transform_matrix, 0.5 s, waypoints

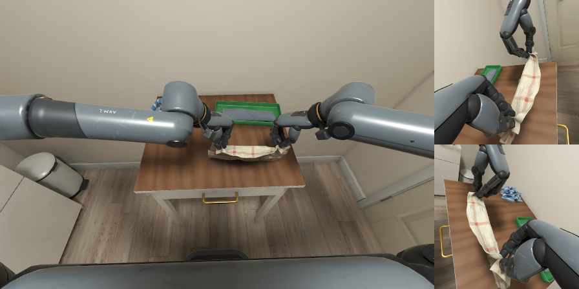R 449 -213 990, -14 3 -99, 74 67 -8, 0, tips 17 42 121, 24 58 124, 6 56 123, -13 53 121. L 451 -26 991, -15 -4 -99, -66 75 7, 0, tips 15 -37 124, 24 -50 125, 6 -49 126, -13 -48 121. Base. Head -2 54. Camera 123 -2 1440, 59 -2 -81, -3 -100 0
right matrix: -0.657 0.742 -0.136 0.449 0.746 0.666 0.027 -0.213 0.110 -0.083 -0.990 0.990; gripper: 0.000; thumb: 0.017 0.042 0.121; index: 0.024 0.058 0.124; middle: 0.006 0.056 0.123; ring: -0.013 0.053 0.121
left matrix: -0.737 -0.660 -0.147 0.451 -0.662 0.748 -0.037 -0.026 0.134 0.070 -0.988 0.991; gripper: 0.000; thumb: 0.015 -0.037 0.124; index: 0.024 -0.050 0.125; middle: 0.006 -0.049 0.126; ring: -0.013 -0.048 0.121
base: 0.000 0.000 0.000
head: -0.029 0.942

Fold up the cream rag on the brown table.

right matrix: -0.648 0.734 -0.201 0.441 0.747 0.665 0.022 -0.237 0.150 -0.136 -0.979 1.033; thumb: 0.019 0.051 0.118; index: 0.023 0.050 0.122; middle: 0.006 0.054 0.122
left matrix: -0.728 -0.654 -0.206 0.443 -0.662 0.749 -0.035 -0.050 0.177 0.111 -0.978 1.035; thumb: 0.019 -0.058 0.117; index: 0.023 -0.037 0.120; middle: 0.006 -0.042 0.122
head: -0.031 0.943
